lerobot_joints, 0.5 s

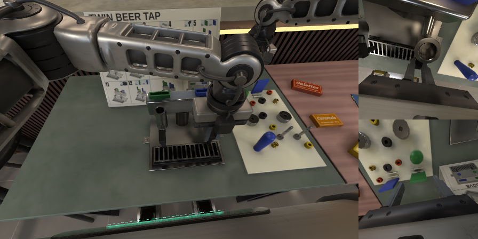R joints 108 45 -122 86 -75 72 33, 500 -273 90, 0 0 -100, -4 100 0, 74. L joints 90 -6 -93 98 -88 87 -77, 283 -111 95, -3 1 -100, -2 -100 -1, 16. Torso joints 333. Base. Head -6 55. Camera 109 -7 429, 57 -6 -82, -10 -99 0
{"right_j1.pos": 108.4, "right_j2.pos": 44.6, "right_j3.pos": -122.5, "right_j4.pos": 86.3, "right_j5.pos": -75.0, "right_j6.pos": 71.9, "right_j7.pos": 33.4, "right_grip.pos": 67, "left_j1.pos": 90.0, "left_j2.pos": -6.1, "left_j3.pos": -93.3, "left_j4.pos": 98.0, "left_j5.pos": -88.3, "left_j6.pos": 86.7, "left_j7.pos": -77.1, "left_grip.pos": 15, "t1.pos": 332.9, "forward.pos": 0.0, "left.pos": 0.0, "turn_left.pos": 0.0, "pan.pos": -6.0, "tilt.pos": 55.1}

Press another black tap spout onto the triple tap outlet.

{"right_j1.pos": 107.8, "right_j2.pos": 44.0, "right_j3.pos": -122.3, "right_j4.pos": 85.0, "right_j5.pos": -74.6, "right_j6.pos": 72.0, "right_j7.pos": 32.6, "right_grip.pos": 67, "left_j1.pos": 90.1, "left_j2.pos": -5.5, "left_j3.pos": -93.6, "left_j4.pos": 94.8, "left_j5.pos": -89.9, "left_j6.pos": 86.5, "left_j7.pos": -80.2, "left_grip.pos": 7, "t1.pos": 332.8, "forward.pos": 0.0, "left.pos": 0.0, "turn_left.pos": 0.0, "pan.pos": -6.2, "tilt.pos": 55.0}
